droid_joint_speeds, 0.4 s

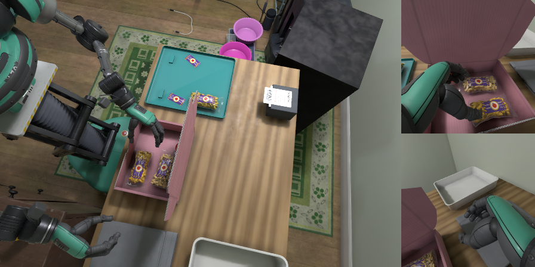R joints -10 27 22 133 27 -69 69, 460 -338 1044, 54 46 -71, 66 -76 1, 34, tips 15 22 125, 21 71 125, 4 71 125, -12 72 122, -28 74 109. L joints 20 22 -43 116 16 -60 73, 449 -57 961, 6 -67 -74, -100 -9 0, 79, tips 15 0 125, 21 -94 126, 4 -94 126, -13 -95 122, -27 -95 107. Torso joints 333. Base. Camera 679 -238 1703, -5 32 -95, 98 21 2

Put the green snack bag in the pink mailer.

[0.00, 0.00, 0.00, 0.00, 0.00, 0.00, 0.00, 0.64, 0.000, 0.000, 0.000, 0.000, 0.000, 0.000, 0.000, 0.000, 0.000, 0.000, 0.000, 0.000, 0.000, 0.000, 0.000, -0.33, 0.00, 0.25, 0.28, -0.75, -0.39, 0.66, 0.05, 0.000, 0.004, 0.000, 0.000, -0.006, 0.000, 0.000, -0.005, -0.001, 0.000, -0.003, -0.001, 0.000, -0.002, -0.002, 0.000, 0.000, 0.000, 0.000]
